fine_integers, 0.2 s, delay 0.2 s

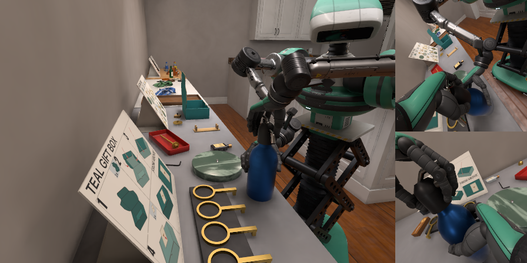R 522 114 906, 59 68 -42, 76 -66 0, 77, tips 16 2 124, 21 93 125, 4 95 125, -12 93 121, -28 91 109. L 518 117 1009, -1 1 -100, 33 94 1, 41, tips 18 -24 124, 22 -77 125, 3 -83 125, -13 -77 122, -28 -79 109. Base. Camera 996 523 1256, -47 -80 -37, -86 50 1
52205,11375,90620,-21192,-9660,-13486,7705,1627,154,12428,2050,9255,12532,416,9462,12500,-1193,9347,12107,-2761,9069,10866,51839,11738,100931,-5283,-30871,-173,4108,1807,-2406,12402,2237,-7721,12470,323,-8308,12472,-1252,-7721,12173,-2769,-7897,10939,0,0,0

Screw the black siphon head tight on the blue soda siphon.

52010,11338,90595,-21143,-9678,-13495,6190,1639,4759,11679,1930,6425,12407,492,8171,12415,-1131,8655,12151,-2755,9080,10909,51745,11560,101110,-5281,-30957,-96,4685,1851,-2102,12322,2204,-8022,12477,282,-8696,12466,-1254,-8121,12173,-2772,-8302,10941,2,6,-1
